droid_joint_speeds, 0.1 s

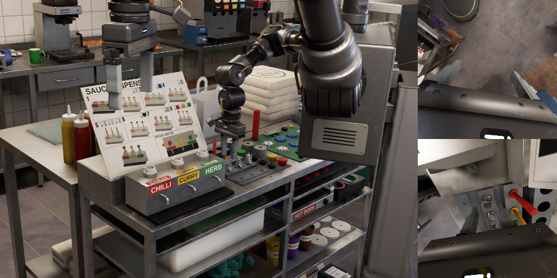R joints 87 53 -117 110 -63 -12 -96, 431 -375 80, 0 0 -100, 87 -49 0, 41. L joints -6 142 9 103 -74 50 117, 386 501 523, 0 0 -100, 0 100 0, 110. Torso joints 924. Base. Camera 23 1252 746, 27 -90 -34, -95 -30 3

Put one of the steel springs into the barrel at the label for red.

[-0.14, -0.04, -0.02, -0.12, 0.12, -0.07, -0.09, 0.63, 0.01, 0.00, 0.00, 0.00, 0.00, 0.00, 0.00, 0.00, -0.001, 0.000, 0.000, 0.00]
